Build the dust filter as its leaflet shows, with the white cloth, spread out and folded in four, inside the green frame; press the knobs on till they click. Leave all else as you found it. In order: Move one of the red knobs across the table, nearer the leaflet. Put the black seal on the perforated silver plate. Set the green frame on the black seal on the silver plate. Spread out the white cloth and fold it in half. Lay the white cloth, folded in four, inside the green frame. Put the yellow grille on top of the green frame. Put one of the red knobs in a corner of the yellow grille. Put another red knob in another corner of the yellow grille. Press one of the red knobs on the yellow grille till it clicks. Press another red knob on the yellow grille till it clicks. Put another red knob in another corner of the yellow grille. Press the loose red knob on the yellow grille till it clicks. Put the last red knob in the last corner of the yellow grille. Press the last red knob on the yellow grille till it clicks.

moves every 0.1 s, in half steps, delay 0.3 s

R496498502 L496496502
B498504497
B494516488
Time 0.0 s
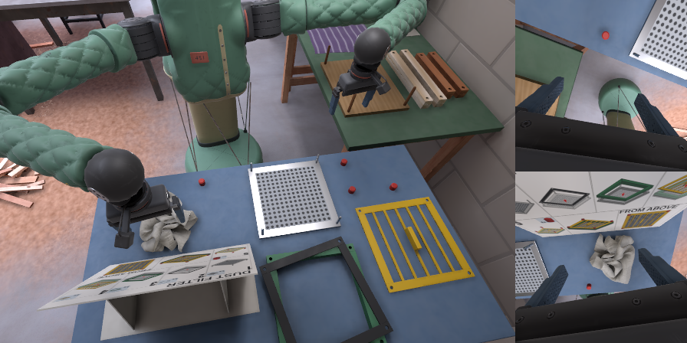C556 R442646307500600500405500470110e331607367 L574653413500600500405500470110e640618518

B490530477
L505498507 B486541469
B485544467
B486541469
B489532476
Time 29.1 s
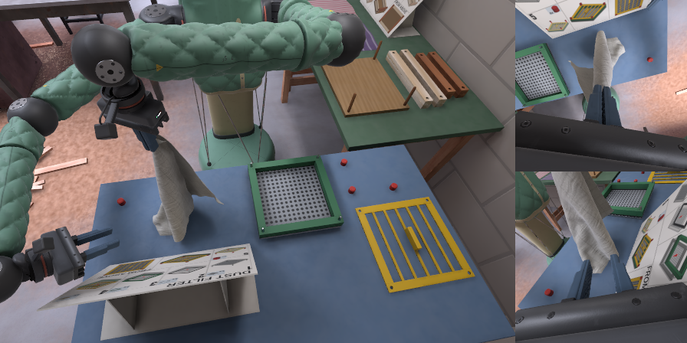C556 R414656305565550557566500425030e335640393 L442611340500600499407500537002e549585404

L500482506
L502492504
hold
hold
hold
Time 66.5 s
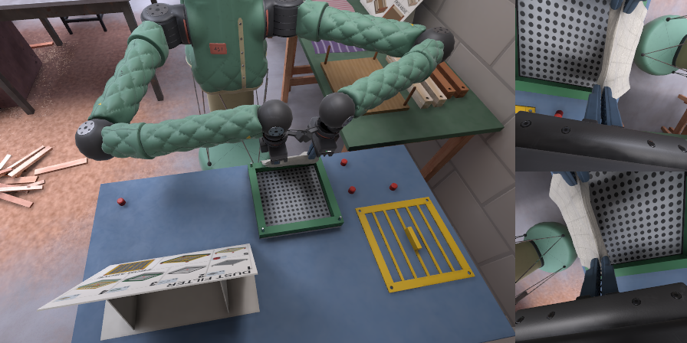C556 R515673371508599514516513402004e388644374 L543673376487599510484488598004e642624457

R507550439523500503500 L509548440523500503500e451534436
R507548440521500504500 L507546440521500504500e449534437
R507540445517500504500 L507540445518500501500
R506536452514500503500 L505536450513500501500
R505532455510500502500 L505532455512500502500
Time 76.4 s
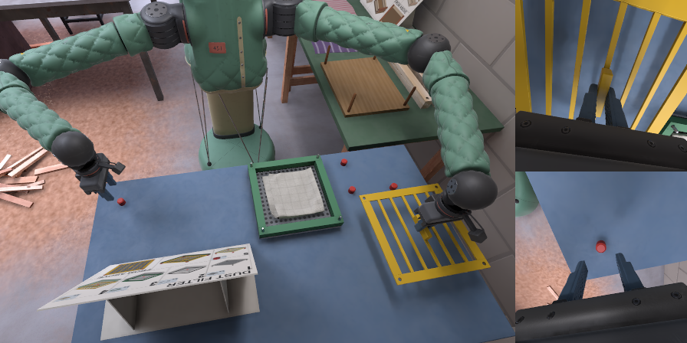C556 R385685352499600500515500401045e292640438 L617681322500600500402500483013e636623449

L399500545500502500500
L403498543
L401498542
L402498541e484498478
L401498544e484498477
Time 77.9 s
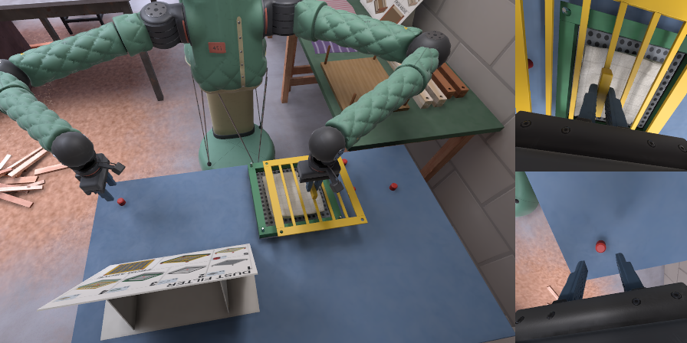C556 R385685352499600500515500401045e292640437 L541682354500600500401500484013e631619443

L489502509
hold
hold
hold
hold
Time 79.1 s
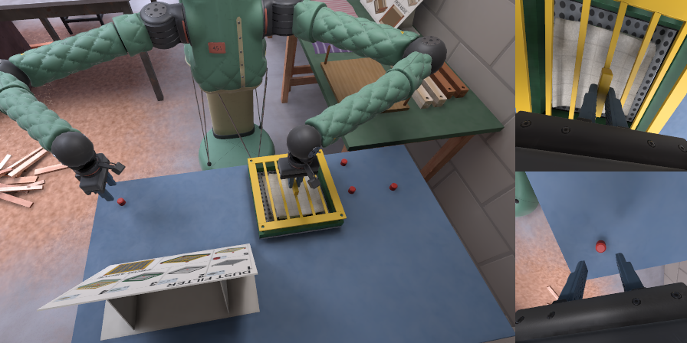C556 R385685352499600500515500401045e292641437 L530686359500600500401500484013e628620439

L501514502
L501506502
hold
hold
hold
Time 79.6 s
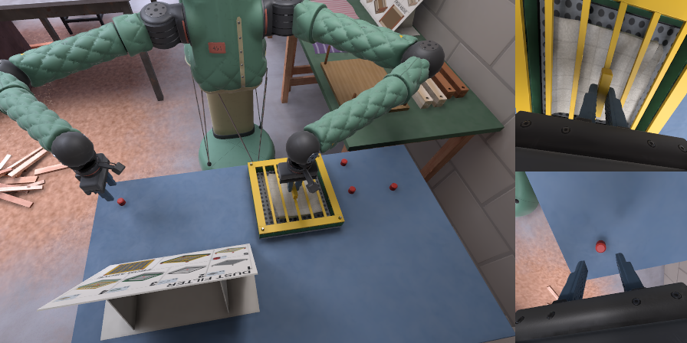C556 R385685352499600500515500401045e292641437 L530691359500600500401500484014e628623438

L502496504500500500517
hold
hold
hold
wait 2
L501488502
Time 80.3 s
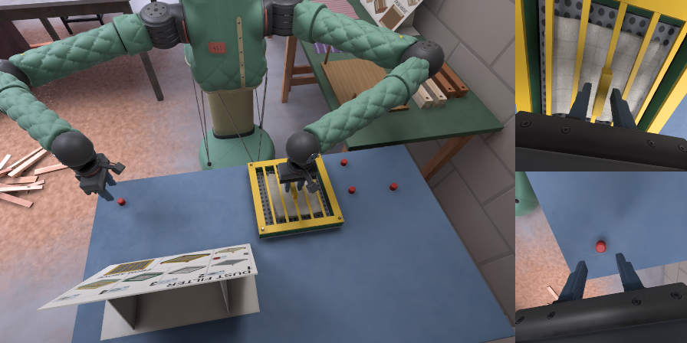C556 R385685352499600500515500401045e292640437 L530692359500600500401500484030e628623438

L501470502
R502496504499500498500 L512454503500500500515e502480504
R500496504 L533446506
L560456509
L587478511
L608496513e547512558
L614504513e545512561
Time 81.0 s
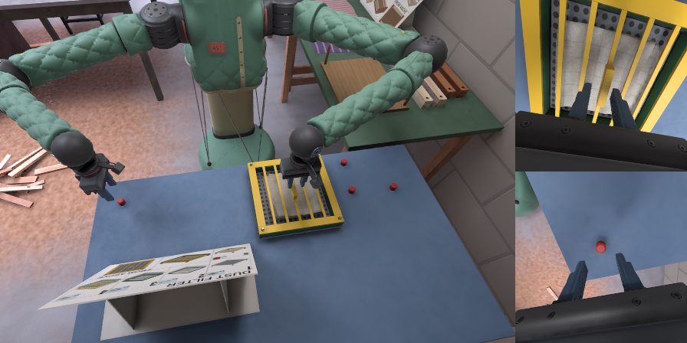C556 R385685352500600500516500401045e292640438 L532684359500600500401500484032e629619441

R501498502 L612504513e540508559
L608504513
L608502513
L615502514
L615502514e531512558
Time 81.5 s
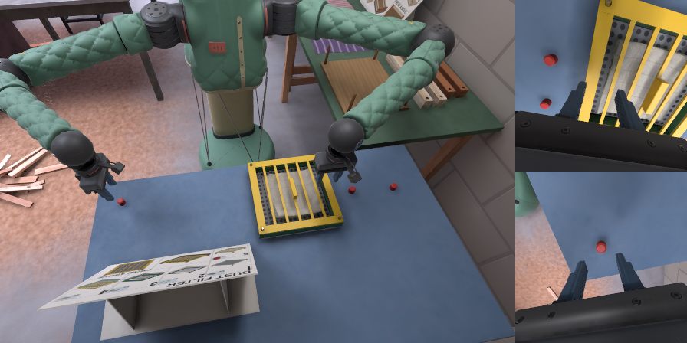C556 R385685352500600500515500401045e292640438 L559682362500600500401500484045e642620457

L612504513e524504551
L608502513
L609504512
L609500512
L610504514e515506541
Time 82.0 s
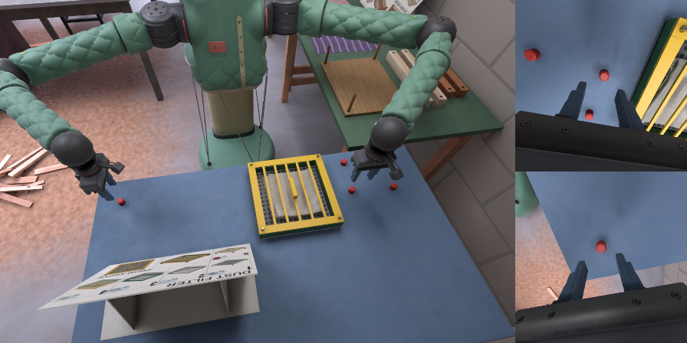C556 R385685352500600500515500401045e292640438 L588683365500600500401500484045e651623475

L592502513
L567500509
L538498503
L514498503
hold
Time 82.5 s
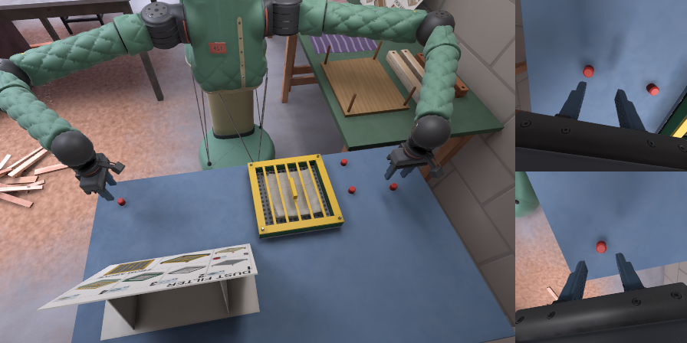C556 R385685352500600500515500401045e292641438 L616685368499600500401500484045e656625488

L499496503
hold
hold
hold
L497498499
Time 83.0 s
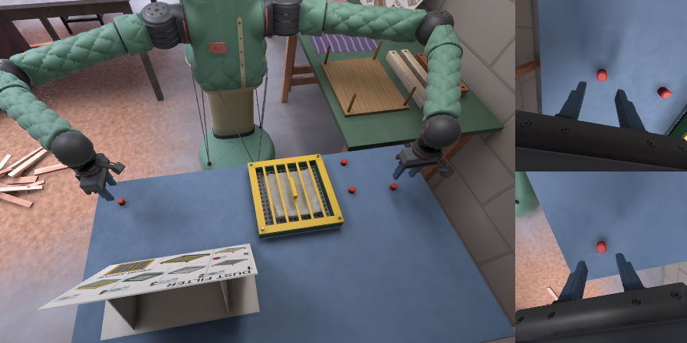C556 R385685352500600500516500401045e292641438 L621685368500600500401500484045e657626490

hold
hold
hold
R498508501 L499508503
R498524501 L499524503
R500546500 L499546503
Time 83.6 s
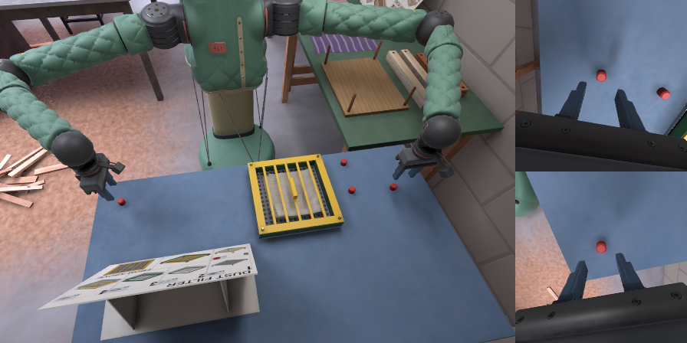C556 R385685352500600500515500401045e292641438 L620685368500600500401500484045e657626490

R501558502 L499558503
R501558502 L501558502e497512488
R499550503 L499550503498500501500
R499532503 L499532503
R499520503 L499520503
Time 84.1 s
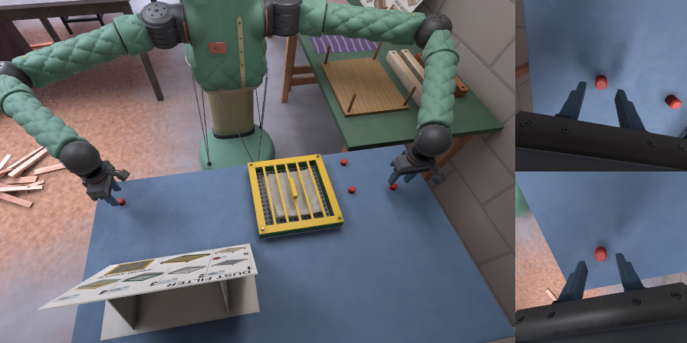C556 R385696352500600500516500401045e292643438 L620696368500600501401500484045e657629489

hold
hold
R501498502500500500460 L501496502499500498460
R501498502500500500460 L501496502499500498460
R498498501500500500460 L499498503500500500460
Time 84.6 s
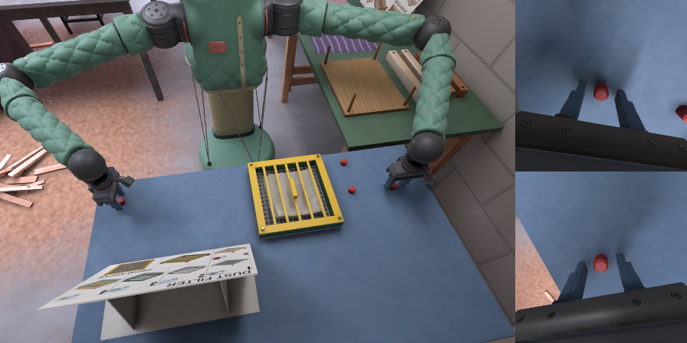C556 R385703352500600500516500401045e292645438 L620703368500600500401500484045e657631489

R498496501500500500465 L499498503500500500463
hold
hold
hold
hold
hold
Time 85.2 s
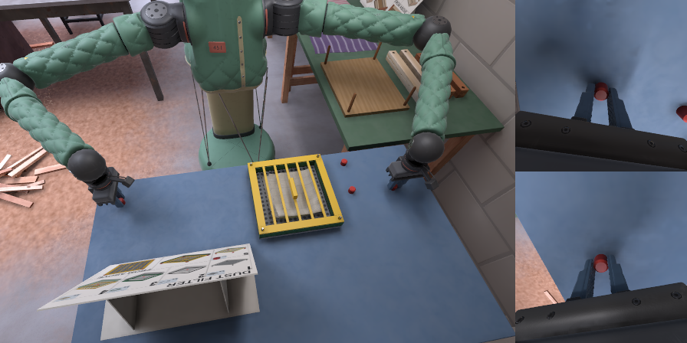C556 R385703352500600500516500401021e292645438 L620703368500600500401500484021e657631489

hold
R501478502 L499482503
R503456501 L498462501
R516432497 L489436494
R534418494e524484459 L477422488
R558420488 L458422477
R578436484 L442432466e478472442
R597462478e567502411 L427456455
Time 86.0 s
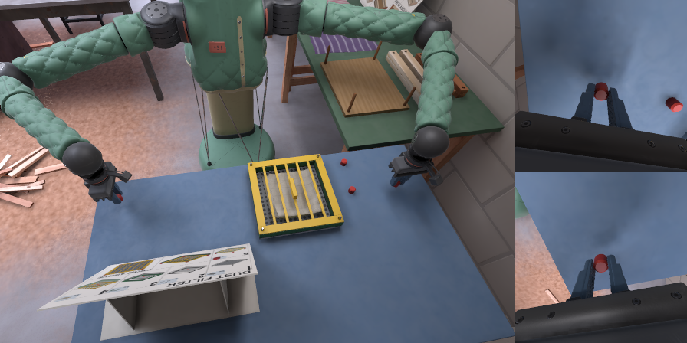C556 R387693351500600500515500401021e292644437 L619694367500600499401500484021e657629489

R605484475 L418476450
R612494477 L410488447
R611498479 L413496448
R612496478 L408494448
R610496477e590506421 L411496449e453496414
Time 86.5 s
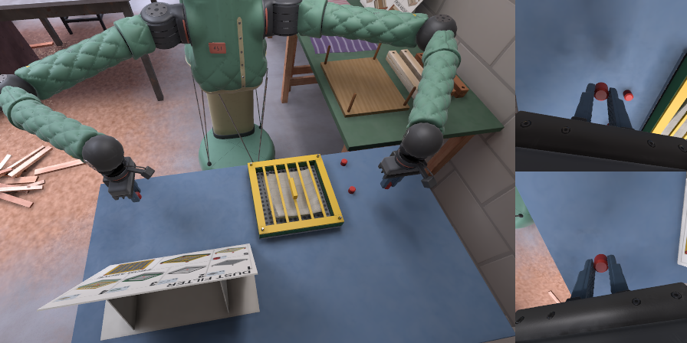C556 R413682345500600501516501401021e309642415 L599682355501600500401501484021e650623472

R612498477 L410496447e445492410
R612496477 L413498448
R610498477 L422506455
R612496477 L432510462
R612498477e608500441 L454510474
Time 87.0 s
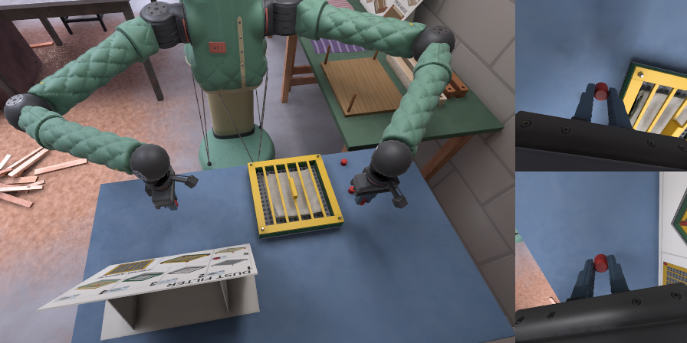C556 R440682339500600501515501401021e327643399 L578682342500600500401500484021e640621455

R612496477 L472506486
R612494478 L487500495
R612496478 L496498500
R610498477
R609500476e614498467
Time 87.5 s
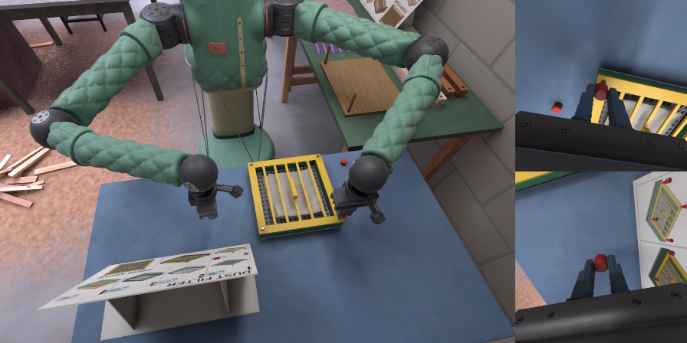C556 R469682332500600501516501401021e352643384 L565685334500600500401500484021e632622443

R599504478
R584508482
R558510488
R534508494
R514504498
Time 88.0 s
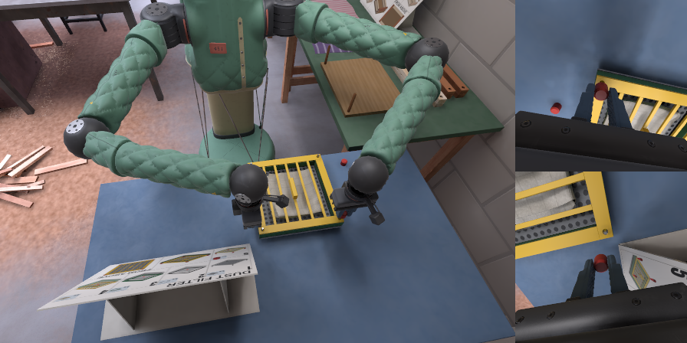C556 R497683326500600501515501401021e379643375 L565685334500600500401500484021e631622442

hold
hold
hold
hold
hold
R496496502
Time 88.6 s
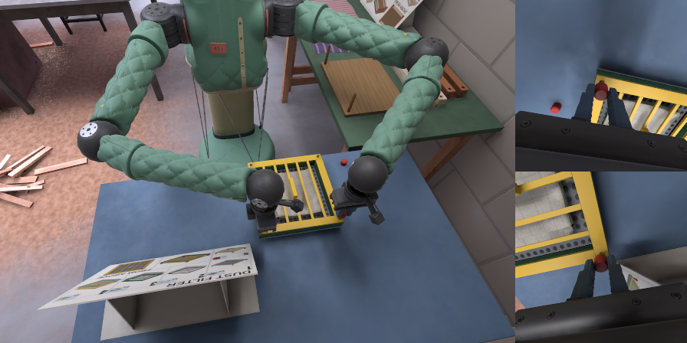C556 R504685324500600500516500401021e388644374 L565685334500600500401500484021e631622442

hold
R496496502
hold
hold
R498504501 L496502502
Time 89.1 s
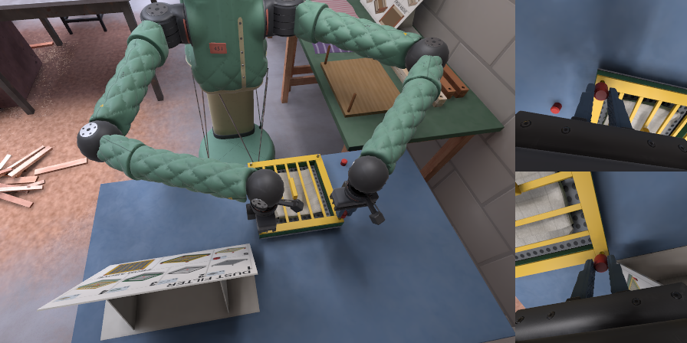C556 R504685324500600500516500401021e388644374 L565685334500600500401500484021e631622442

R497510499 L494510502501500502500
R497516499 L494516502e489514485
R498518501 L497518503e490508487
R498516501 L499514503e490510487
R498510501498500501510 L499510503500500500510
R496504502
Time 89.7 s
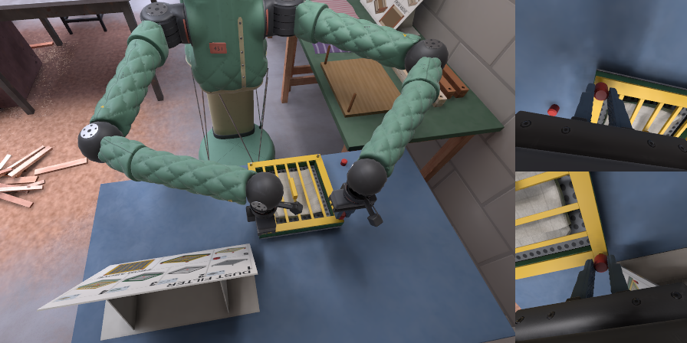C556 R504688324500600500516500401021e388645374 L565688334499600500401499484021e631623442

hold
hold
R499494503
R499488503 L498488501
R499480503 L498480501
R498474501 L496476502
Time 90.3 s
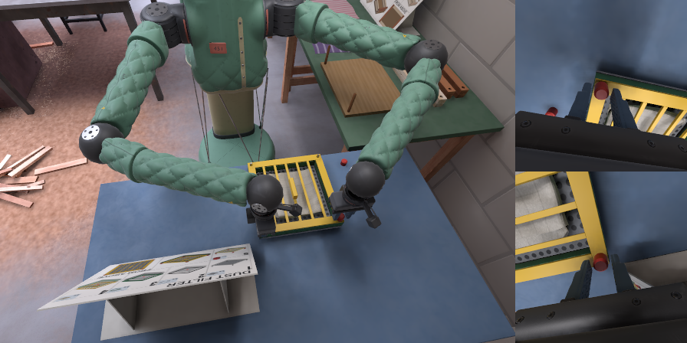C556 R504691324500600500516500401031e388646374 L565690334499600500401499484031e631624442

R498476501 L497478503
R499486503 L499484503
R499494503
hold
R498498501500500500469 L496498502500500500469
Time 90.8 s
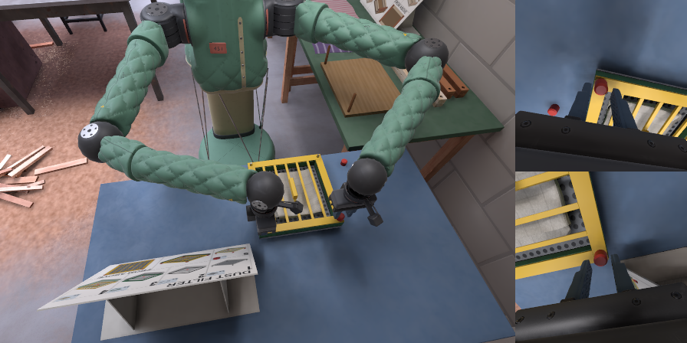C556 R504686324500600500516500401031e388645374 L565687334499600500401499484031e631622442

L496496502
hold
hold
hold
hold
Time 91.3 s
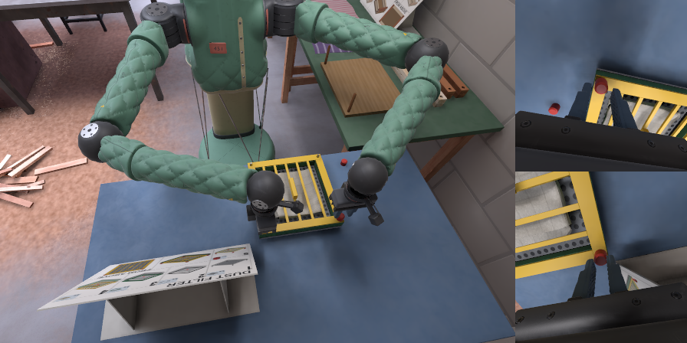C556 R504686324499600500516500401008e388644374 L565686334499600500401499484023e631622442

L498498501
R498502501 L498504501
R498510501 L499510503
R499520503 L497518503
R497524503 L496522502
R497530503 L498528501
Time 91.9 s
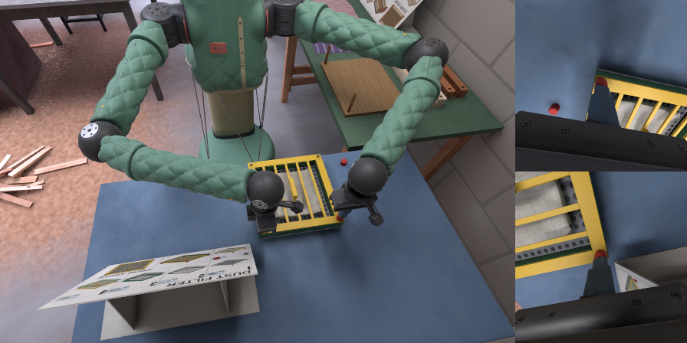C556 R504686324499600500516500401000e389645374 L565686334499600500401499484000e631622442

R498536501 L498532501
R499536503 L498534501502500499500
R499536503
hold
hold
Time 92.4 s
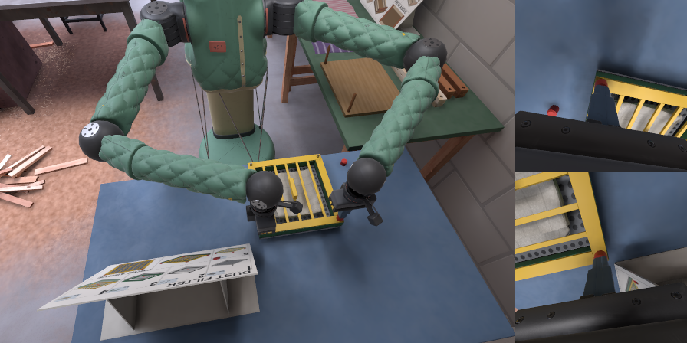C556 R504688324500600498516498401000e389646374 L565688334499600499401499484000e631624442

R499520503e506506500 L496520502
R497502503504500500540e502496499 L499502503502500499540
R489474509503500501540 L502478510500500500540e501490502
R475446519500500500540 L509456522498500501540e511480515
R451432538497500499540 L521452550498500501539
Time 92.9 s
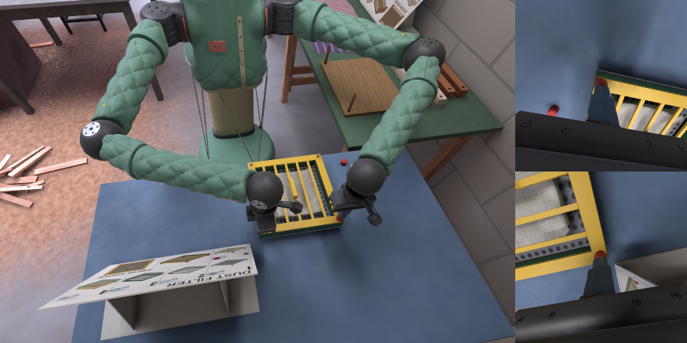C556 R504688324500600499516499401000e389646374 L565688334500600500401500484000e630624441

R428444555499500498530 L532470576
R416464557500500500500 L540494585
R413474556 L547510584
R412480555 L550516583e541510565
R412480555 L545512576
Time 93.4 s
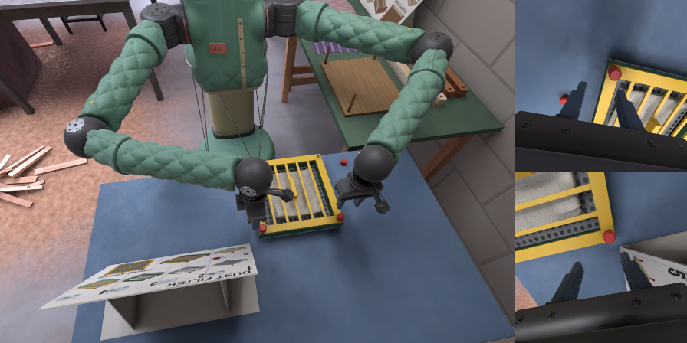C556 R493677331500600499516499401060e374640376 L570681344499600500401499484045e640621454

R409478558 L535506563
R412476559 L521504543
R411476557 L509502520
R409476558e419496541
R413476556e425492543 Le495504487
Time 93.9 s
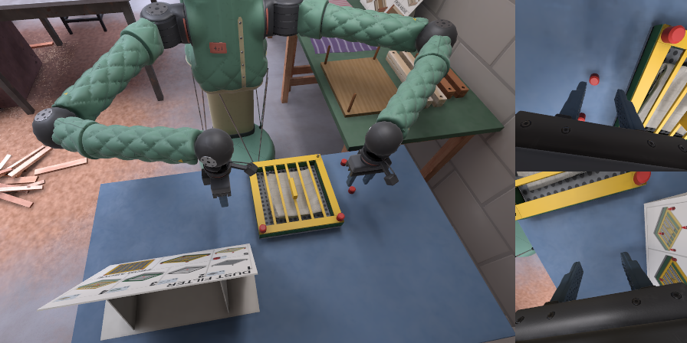C556 R471671346500600499516499401060e350640385 L582685363499600500401499484045e650623472

R413476556e428492546 L499498503
R415472556
R417482555
R435484543
R457486527
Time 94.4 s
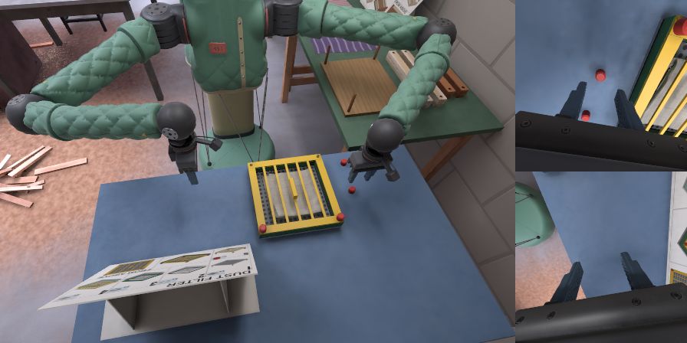C556 R451665359500600499516499401060e333637395 L583685364499600500401499484045e650623472

R479492513
R493496505
hold
hold
L499508503
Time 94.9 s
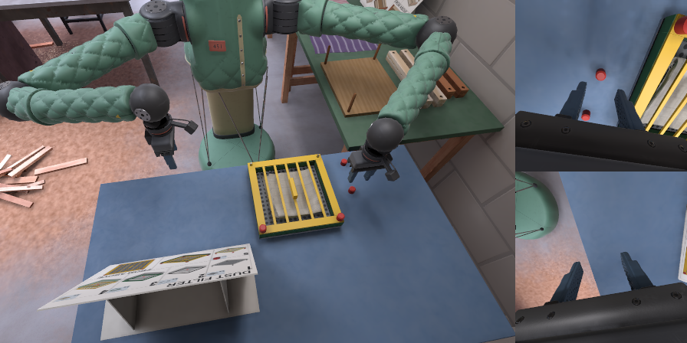C556 R436662368500600500516500401060e319636405 L583685365499600500401499484045e650622472

L499524503
L501544502
L500558500
L500560500499500498500
L499550503e493518483
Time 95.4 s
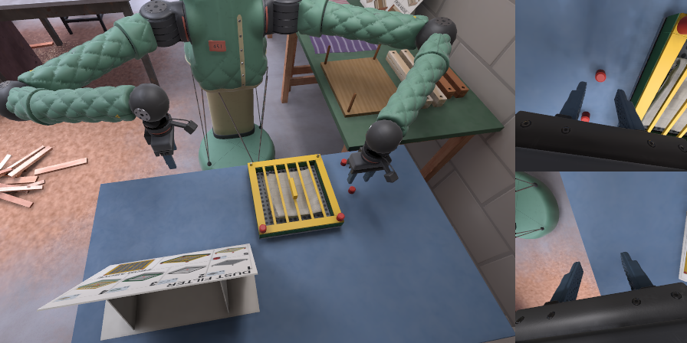C556 R436662369500600500516500401060e319636405 L583688365499600500401499484045e650623472

L499532503e495510487
L499518503
hold
hold
L498496501500500500460
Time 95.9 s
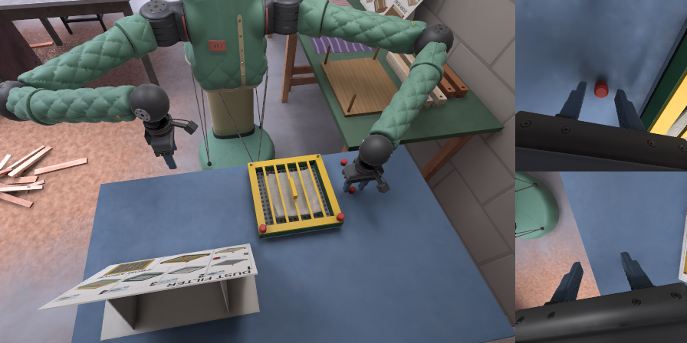C556 R437662368500600500516500401060e319636405 L583701365500600500401500484045e650628471

L498498501500500500460
L498498501500500500460
L499496503500500500461
L499496503
hold
